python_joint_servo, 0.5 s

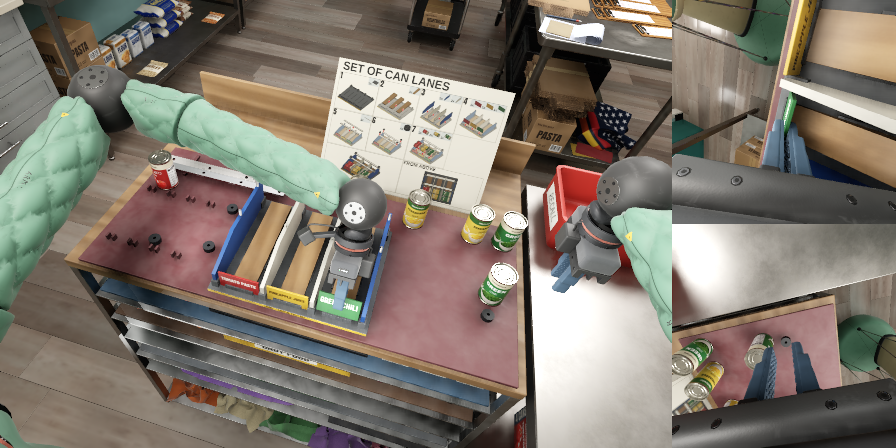R joints 122 64 -105 100 -75 100 -68, 738 -460 195, 0 0 -100, -97 -23 0, 20. L joints 106 19 -98 107 -55 80 6, 581 -132 59, -37 -8 -93, 90 21 -38, 3. Torso joints 527. Camera 190 -282 756, 60 27 -75, 48 -87 7
right.servo_j([2.122, 1.110, -1.841, 1.737, -1.303, 1.751, -1.184])
right.gripper.move(0.020)
left.servo_j([1.843, 0.328, -1.715, 1.863, -0.961, 1.393, 0.101])
left.gripper.move(0.003)
torso.move(0.527)

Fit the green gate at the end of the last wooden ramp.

right.servo_j([2.121, 1.108, -1.841, 1.735, -1.303, 1.751, -1.184])
left.servo_j([1.947, 0.296, -1.774, 1.969, -1.178, 1.332, 0.244])
left.gripper.move(0.000)
